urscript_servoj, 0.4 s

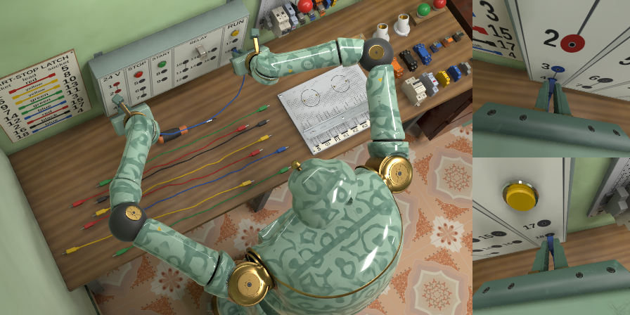R joints 125 32 -120 101 -139 73 -112, 646 -185 991, 67 -11 -73, -15 -99 1, 11. L joints 117 32 -122 85 -126 46 -129, 707 190 943, 67 -10 -73, -14 -99 1, 11. Torso joints 254. Base. Camera 18 493 2606, 21 -27 -94, -60 -79 10
servoj([2.1777, 0.5642, -2.0927, 1.7580, -2.4239, 1.2770, -1.9606]) # right
rq_move(230) # right
servoj([2.0336, 0.5597, -2.1206, 1.4789, -2.2055, 0.8083, -2.2515]) # left
rq_move(230) # left
set_torso([0.254])
set_base([0.000, 0.000, 0.0000])

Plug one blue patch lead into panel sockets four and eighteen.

servoj([2.1522, 0.5602, -2.0939, 1.7203, -2.4627, 1.2433, -1.9424]) # right
rq_move(255) # right
servoj([2.0027, 0.5330, -2.1111, 1.4138, -2.2272, 0.7715, -2.2408]) # left
rq_move(255) # left
set_base([0.000, 0.000, 0.0003])
